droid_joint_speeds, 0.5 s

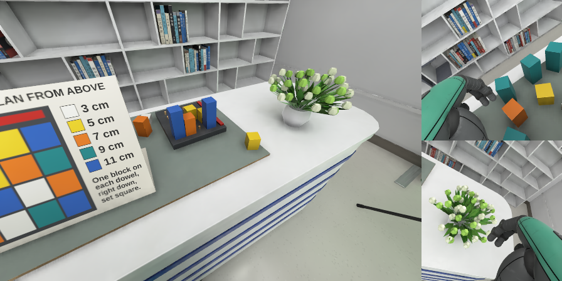R joints -7 127 49 53 121 -87 -16, 579 -468 403, -1 1 -100, 98 20 -1, 63, tips 15 8 125, 24 86 126, 6 85 125, -10 40 66, -21 39 59. L joints 130 89 -91 83 90 -70 18, 560 561 180, 7 -21 -98, -94 -35 1, 63, tips 15 -8 124, 24 -85 126, 6 -86 126, -10 -40 65, -22 -40 59. Torso joints 96. Base. Head 0 22. Camera 243 0 389, 75 0 -66, 0 -100 0

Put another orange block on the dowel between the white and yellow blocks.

[0.00, 0.00, 0.00, 0.00, 0.00, 0.00, 0.00, 0.34, 0.000, 0.000, 0.000, 0.000, 0.000, 0.000, 0.000, 0.000, 0.000, 0.000, 0.000, 0.000, 0.000, 0.000, 0.000, -0.15, 0.09, 0.02, -0.59, 0.34, 0.05, -0.80, 0.34, 0.000, 0.000, 0.000, 0.000, 0.000, 0.000, 0.000, 0.000, 0.000, 0.000, 0.000, 0.000, 0.000, 0.000, 0.000, 0.000, 0.000, 0.000, 0.000, 0.00, 0.00]
